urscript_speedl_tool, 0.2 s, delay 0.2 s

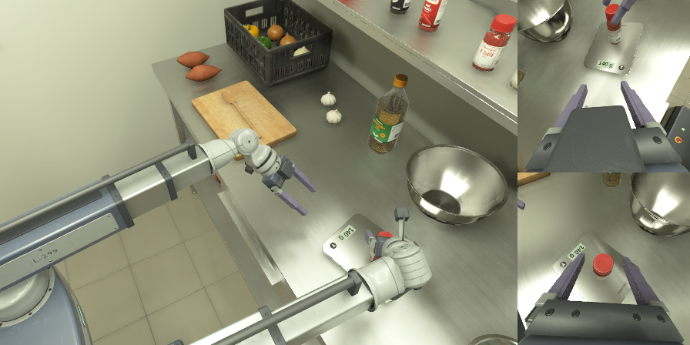R 291 786 483, 15 71 69, 98 0 -21, 72. L 112 786 599, 68 71 -19, -40 13 -91, 64. Camera 907, -1 75 66, 100 2 0

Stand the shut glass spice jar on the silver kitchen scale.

speedl(in_tool([-0.077, 0.002, -0.181, 0.00, 0.38, 0.00]), a=5) # right
rq_move(26) # right
speedl(in_tool([0.000, 0.000, 0.000, 0.00, 0.00, 0.00]), a=5) # left
rq_move(50) # left
